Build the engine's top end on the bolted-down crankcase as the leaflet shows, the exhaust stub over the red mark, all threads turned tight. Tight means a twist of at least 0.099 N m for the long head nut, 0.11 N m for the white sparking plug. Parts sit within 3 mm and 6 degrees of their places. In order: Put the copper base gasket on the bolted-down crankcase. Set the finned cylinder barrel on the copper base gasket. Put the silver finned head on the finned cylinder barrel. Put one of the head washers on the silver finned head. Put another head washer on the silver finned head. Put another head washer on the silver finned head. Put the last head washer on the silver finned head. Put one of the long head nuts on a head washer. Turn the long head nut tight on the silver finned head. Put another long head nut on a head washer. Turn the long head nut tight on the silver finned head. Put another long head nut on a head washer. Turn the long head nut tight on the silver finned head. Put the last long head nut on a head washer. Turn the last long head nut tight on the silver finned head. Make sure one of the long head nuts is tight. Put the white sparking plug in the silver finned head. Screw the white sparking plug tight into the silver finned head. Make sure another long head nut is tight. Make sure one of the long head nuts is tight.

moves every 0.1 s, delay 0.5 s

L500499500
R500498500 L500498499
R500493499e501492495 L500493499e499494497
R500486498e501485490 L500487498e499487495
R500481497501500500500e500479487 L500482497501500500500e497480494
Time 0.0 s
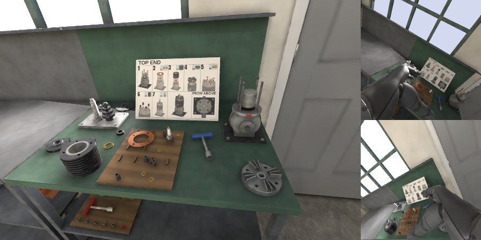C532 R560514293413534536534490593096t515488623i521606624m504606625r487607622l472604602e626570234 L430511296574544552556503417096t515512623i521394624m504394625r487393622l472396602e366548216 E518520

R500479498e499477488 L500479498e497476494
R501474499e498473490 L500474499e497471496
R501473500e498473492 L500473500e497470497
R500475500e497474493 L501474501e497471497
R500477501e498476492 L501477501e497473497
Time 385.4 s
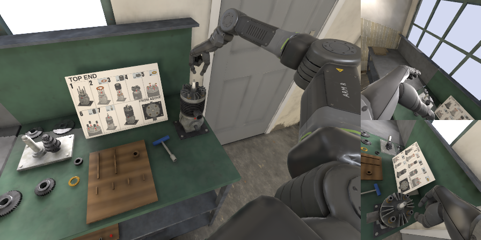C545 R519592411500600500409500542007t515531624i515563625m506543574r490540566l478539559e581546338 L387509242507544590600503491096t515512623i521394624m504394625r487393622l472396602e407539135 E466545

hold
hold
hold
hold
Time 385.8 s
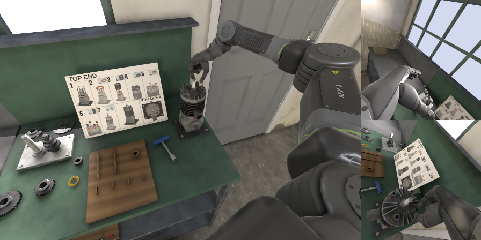C545 R519600412500600500409500541007t515531624i515563625m506543574r490540566l478539559e581548338 L387509242507544590600503491096t515512623i521394624m504394625r487393622l472396602e407539135 E466545

R500503501t500502500i500498500
R500507501t501508498i501493498m500500499r500500499
Rt500502500i500499500m499500500r500499500
R499502500t500507498i501493498m500500499r500500499l501500499
Rt501516495i502484495m500500497r500500497l501500497
Rt502522491i504478491
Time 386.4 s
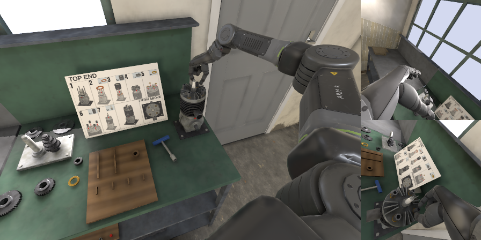C545 R519602411500600500409500542007t515531624i515563625m506543574r490540566l478539559e581549338 L387509242507544590600503491096t515512623i521394624m504394625r487393622l472396602e407539135 E466545

Rt502519492i503481492m500500497r500500497l501500497
Rt502516495i503484494m500500497r500500497l501500498
Rt501512496i502488495m500500497l500500498
R499500499t501509497i502490497m500500497r500500497l500500498
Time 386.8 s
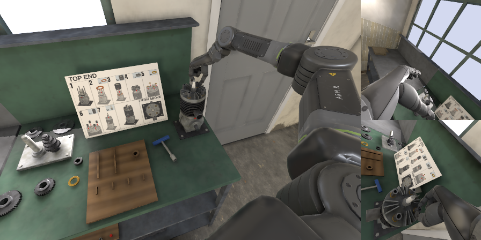C545 R519604412500600500409500542002t515535624i516559625m506543573r490540565l479539559e581550338 L387509242507544590600503491096t515512623i521394624m504394625r487393622l472396602e407539135 E466545

Rt500507498i501493498m500500497l500500498
Rt500505499i501495499m500500497r500501497l500501498
Rt500503500i500496499
Rt500502499i500497499m500501499r500502500l500501500
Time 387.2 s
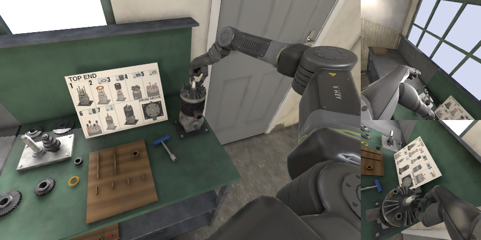C545 R519604412500600500409500542000t516536624i516558625m506544569r490540561l479539555e581550338 L387509242507544590600503491096t515512623i521394624m504394625r487393622l472396602e407539135 E466545

Rt500501499i500498499m500500501l500500501
Rt502511496i502489496m500500503r500500502l500500502
Rt503525490i504476489
Rt505536481i507465480m500501500r499500500l500501500
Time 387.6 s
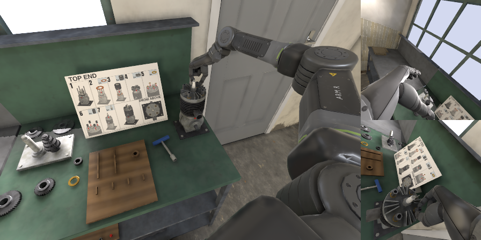C545 R519604411500600500409500542002t515535624i516559625m506544565r490540558l479540553e581550338 L387509242507544590600503491096t515512623i521394624m504394625r487393622l472396602e407539135 E466545

Rt505537480i506464478m500500497r500501498l500501498
Ri504468480m500500497
R500499503t508535480m500500497r500501498l500501498
R500499504501504500500m500501498r500501498
R500499504501510500500
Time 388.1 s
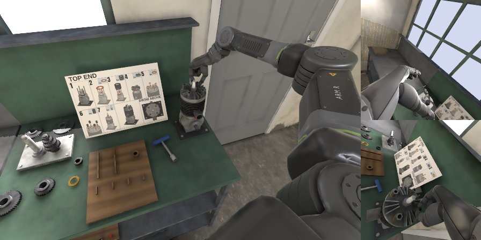C545 R519604411500600500409500542000t515536623i517558625m507544567r490541560l478540554e581550338 L387509242507544590600503491096t515512623i521394624m504394625r487393622l472396602e407539135 E466545

R501499504500515500500t510536479
R501499505500518500500
R501499505500518500500
R501499505501518500500e505493497
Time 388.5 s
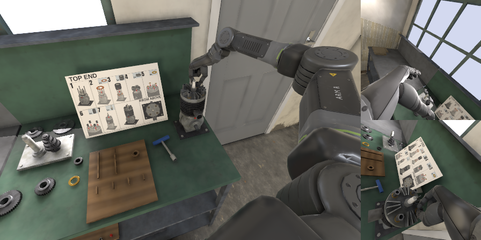C545 R519604411500600500409500541000t512538623i517555624m507544564r490542557l478541552e581550338 L387509242507543590600503491096t515512623i521394624m504394625r487393622l472396602e407539135 E466545

R501499505501518500500t513537479e504492497
R501499505501518500500e502491498
R502499505500518500500e501494499
R502499505500518500500
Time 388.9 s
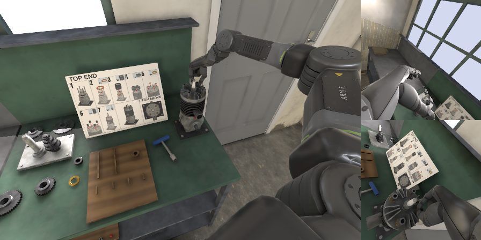C545 R519604411500600500418500557000t511538623i518555624m507545563r490543556l478542551e584549337 L387509242507543590600503491096t515512623i521394624m504394625r487393622l472396602e407539136 E466545

R502499505500515500500
Rt515537478i506468480
hold
hold
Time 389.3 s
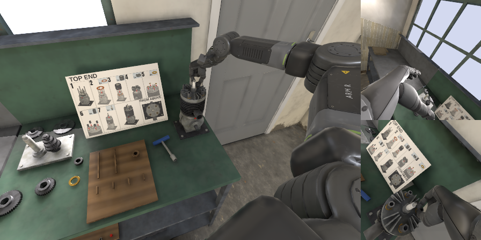C545 R518604411500600500434500575000t510538623i518555624m507545563r490543556l478542551e586546336 L387509242507543590600503491096t515512623i521394624m504394625r487393622l472396602e407539136 E466545

Rt517538478
hold
hold
R500501502500500500500
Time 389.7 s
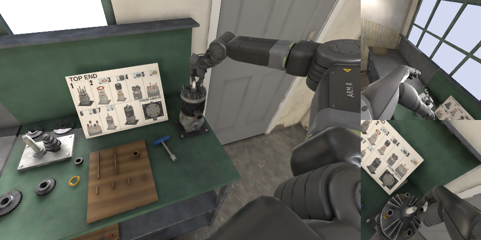C545 R518605411500600500448500586000t510538623i518555624m507545563r490543556l478542551e586545336 L387509242507543590600503491096t515512623i521394624m504394625r487393622l472396602e408539135 E466545

Rt499527484i506470481
R504501500t492514492i504479487
Ri504483489
Rt492514492i504481488
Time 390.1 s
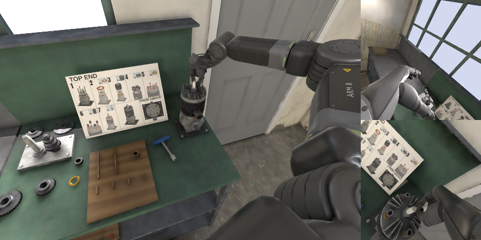C545 R518605411500600500448500586000t511538623i518555624m507545563r490543556l478542551e586545336 L387509242507543590600503491096t515512623i521394624m504394625r487393622l472396602e408539135 E466545

Rt491514492
hold
R500501502t492513493i504481485
Rt492512493
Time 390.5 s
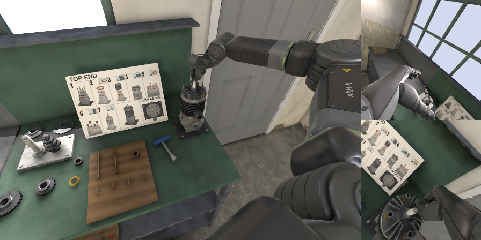C545 R517605410499600500448500585000t529559614i519540618m507545563r490543556l478542551e586545335 L387509242507544590600503491096t515512623i521394624m504394625r487393622l472396602e408539135 E466545

Ri503482484
R500500501t492511494i502484485
hold
Rt495509496i501485487
Rt494502501i499493493m500499502r500499502l501499501
